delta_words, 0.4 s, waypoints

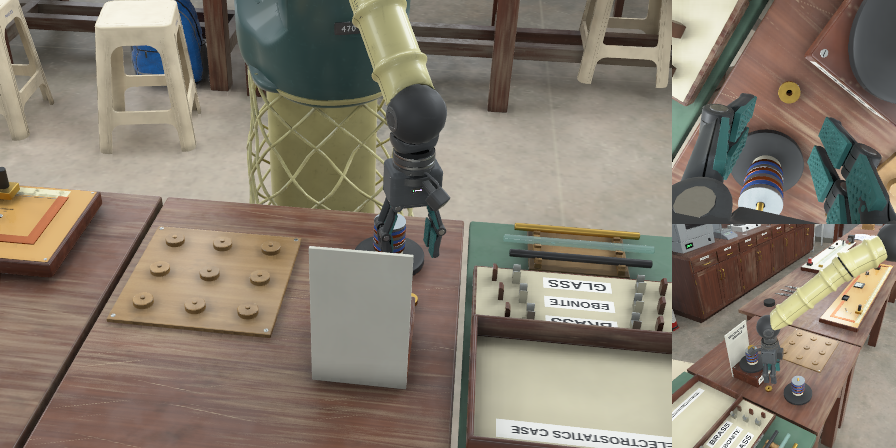R 113 824 1170, -1 100 1, -98 0 -19, 62. Base. Camera 935, 0 56 83, 100 0 0

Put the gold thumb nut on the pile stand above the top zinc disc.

R right 5 down 49 near 23 tipnear 1 B500500500
